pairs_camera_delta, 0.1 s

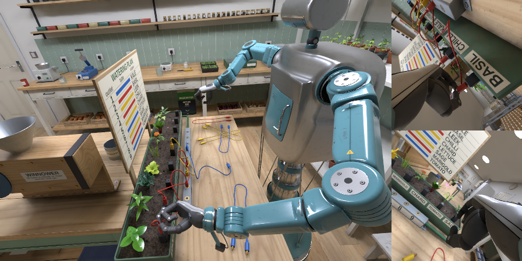R 31 -167 1142, -30 81 51, -95 -23 -19, 12, tips 17 28 106, 18 66 108, 6 44 74. L -110 272 527, -89 31 -34, 45 47 -76, 0, tips 13 -43 105, 18 -57 109, 6 -45 63. Base. Camera 652, -7 -84 -54

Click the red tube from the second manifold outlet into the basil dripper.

R: position x=-2 y=+1 z=-2 rotation rx=+0.1 ry=+0.0 rz=-0.1 grip=+1 thumb thumb_x=+0 thumb_y=-1 thumb_z=+1 index index_x=+0 index_y=+0 index_z=+0 middle middle_x=+0 middle_y=+0 middle_z=+0 | L: position x=+0 y=-1 z=-5 rotation rx=-0.5 ry=-0.2 rz=+0.4 thumb thumb_x=+6 thumb_y=-15 thumb_z=-11 index index_x=+4 index_y=+19 index_z=-13 middle middle_x=+0 middle_y=+0 middle_z=+2 | base forward=+0 left=+0 turn_left=+0.0
